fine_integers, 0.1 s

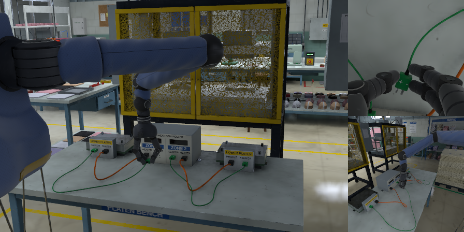R 703 -287 81, 3 -3 -100, -5 100 -3, 16, tips 0 -23 178, 15 14 181, -15 16 176. Base. Camera -834 -930 700, 92 30 -24, 31 -95 -3
70314,-28738,8085,-828,31102,-475,1566,0,-2301,17800,1517,1404,18099,-1517,1627,17573,0,0,0

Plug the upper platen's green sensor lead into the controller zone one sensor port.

73969,-28678,7601,-2968,30884,-493,83,0,-1095,17478,1517,779,17923,-1517,148,17006,1,-2,-1
